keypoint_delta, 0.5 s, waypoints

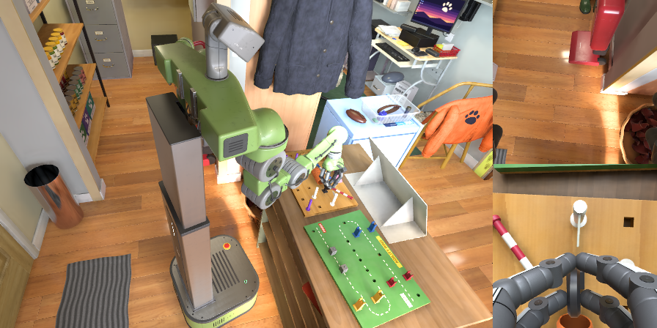R 459 1001 904, 9 97 -24, -94 0 -34, 0, tips 18 -5 146, 18 8 146, -18 11 146, -18 -14 147. L -288 779 1416, -16 87 47, 95 0 32, 126, tips 18 74 147, 18 -74 147, -18 -74 147, -18 74 147. Base. Camera 1093, 4 70 71, 100 -6 0

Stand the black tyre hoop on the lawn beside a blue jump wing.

R503414497t500503499i500496499m500495498r500506498 L500500500 B500500500
